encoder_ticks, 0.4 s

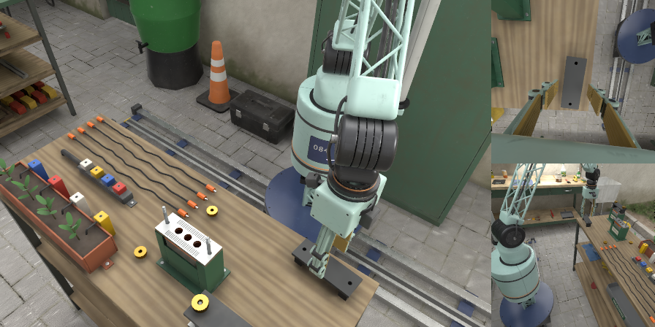R joints -6 30 108 -1 43 -57, 737 75 941, 0 -1 -100, -90 44 0, 79. Torso joints 22. Base. Camera 1239 35 1695, -67 -21 -71, -30 95 0
1976,2384,3272,2041,2538,1394,79,22,0,0,2048

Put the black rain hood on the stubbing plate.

1978,2385,3276,2045,2531,1389,79,23,0,0,2048
